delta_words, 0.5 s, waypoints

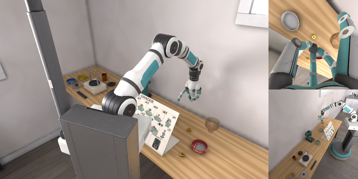R 376 739 1105, 0 100 0, 45 0 -89, 18, tips 0 -17 146, 90 -29 145, 10 14 146, -10 14 146, -89 -29 145. Base. Camera 983, -2 51 86, 100 4 0

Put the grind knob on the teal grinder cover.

R left 19 up 20 away 24 tipaway 0 close 15t500514492i500500500m493490493r507490494l500500500
